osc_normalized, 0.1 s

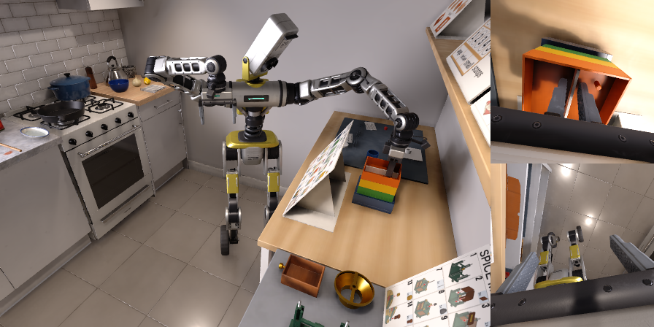R 364 -173 1185, 0 0 -100, 0 -100 0, 110. L 517 481 1022, -1 0 -100, 85 -53 0, 18. Base. Camera 1391 -141 1632, -84 6 -53, 7 100 0

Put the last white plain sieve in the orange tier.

[0.000, 0.000, 0.000, 0.000, 0.000, 0.000, -1.00, 0.002, -0.002, 0.024, 0.000, 0.000, 0.000, 0.68, 0.000, 0.000, 0.000]
